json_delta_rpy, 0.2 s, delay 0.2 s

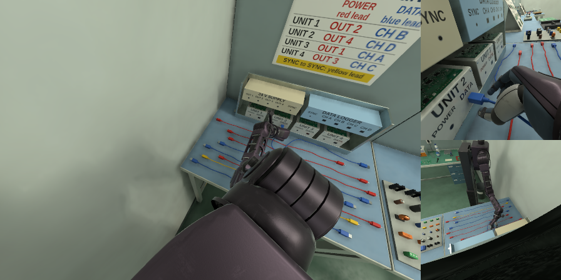R 179 -664 920, 24 -71 -66, -95 -32 0, 15, tips 13 20 104, 13 60 105, 6 36 61, -8 33 54, -18 33 47. Base. Head -45 55. Camera 101 -54 1525, 41 -40 -82, -71 -71 0

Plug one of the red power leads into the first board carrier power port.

{"arm": {"position": {"x": -3.2, "y": 9.4, "z": 4.4}, "thumb": {"thumb_x": -0.3, "thumb_y": 1.1, "thumb_z": 0.6}}}
